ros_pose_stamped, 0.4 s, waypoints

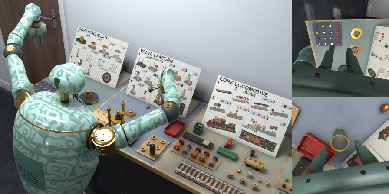R 633 -244 93, 0 -1 -100, 63 78 -1, 65. L 516 579 284, -1 0 -100, 97 -26 -1, 28. Base. Camera -683 -953 1299, 67 43 -60, 55 -84 2
right_pose: {position: {x: 0.6327, y: -0.2441, z: 0.0925}, orientation: {x: -0.333, y: -0.943, z: 0.004, w: 0.001}}
right_gripper: {position: 0.0653}
left_pose: {position: {x: 0.5160, y: 0.5790, z: 0.2840}, orientation: {x: -0.794, y: -0.608, z: 0.003, w: 0.005}}
left_gripper: {position: 0.0278}
base: {forward: 0.0000, left: 0.0000, turn_left: 0.000}

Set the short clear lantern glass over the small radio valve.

right_pose: {position: {x: 0.6288, y: -0.2423, z: 0.0580}, orientation: {x: -0.334, y: -0.943, z: 0.004, w: 0.001}}
left_pose: {position: {x: 0.5158, y: 0.5791, z: 0.2840}, orientation: {x: -0.794, y: -0.608, z: 0.003, w: 0.005}}
